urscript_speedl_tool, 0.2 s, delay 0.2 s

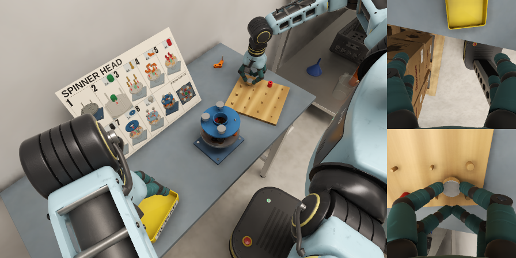R 204 698 726, 4 100 7, -88 0 48, 19, tips 18 -17 131, 19 18 131, -19 7 127, -19 -6 127. L -127 423 110, 0 100 0, 57 0 82, 112, tips 19 66 131, 19 -66 131, -19 -66 131, -19 66 131. Base. Camera 739, -4 82 56, 100 5 0

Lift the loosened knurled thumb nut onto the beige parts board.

speedl(in_tool([0.000, 0.000, 0.000, 0.00, 0.00, 0.00]), a=5) # right
rq_move(189) # right
set_thumb([0.000, -0.025, 0.001]) # right
set_index([0.000, 0.023, 0.001]) # right
set_middle([0.000, 0.034, 0.005]) # right
set_ring([0.000, -0.034, 0.005]) # right
speedl(in_tool([0.000, 0.000, 0.000, 0.00, 0.00, 0.00]), a=5) # left
rq_move(0) # left
set_thumb([0.000, 0.000, 0.000]) # left
set_index([0.000, 0.000, 0.000]) # left
set_middle([0.000, 0.000, 0.000]) # left
set_ring([0.000, 0.000, 0.000]) # left
set_base([0.000, 0.000, 0.00])
